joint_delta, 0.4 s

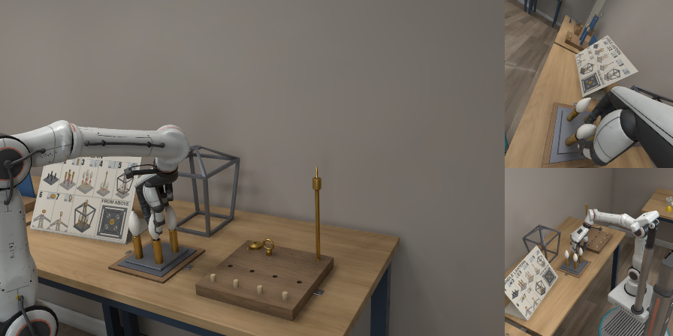R joints 0 -2 107 14 83 -112, 503 130 110, -1 -1 -100, 24 97 -1, 19, tips 21 38 176, 22 93 178, 10 63 98, -14 58 89, -31 58 79. Torso joints 377. Base. Camera -231 -965 680, 69 65 -31, 67 -74 -6

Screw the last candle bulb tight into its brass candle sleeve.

R499499500499499501489t478509500i521492500m500500500r500500500l500500499 B500500500
